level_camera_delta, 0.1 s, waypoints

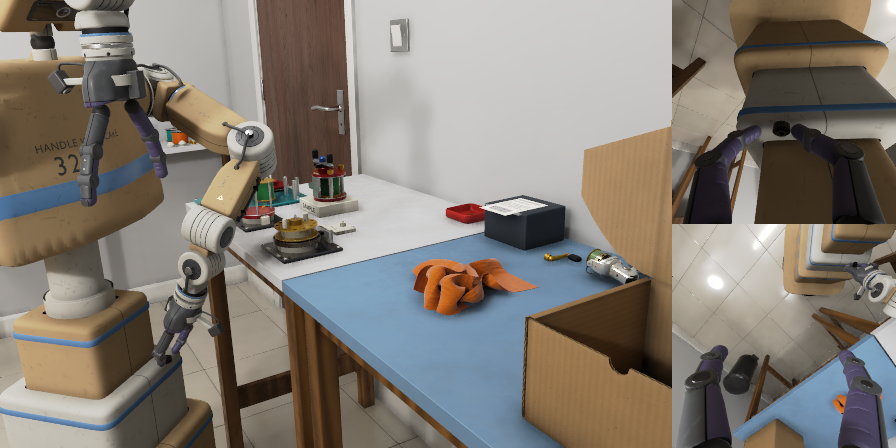R -272 153 749, 0 100 0, 30 0 95, 126, tips 0 -74 146, 0 74 147. L -371 587 1086, -44 88 16, -31 2 -95, 34, tips 0 16 144, 0 -34 146. Base. Camera 1236, -2 29 96, 100 5 0

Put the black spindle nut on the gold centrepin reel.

R500500500500500500500 L497502497498499500476t500492497i500525494 B500500500
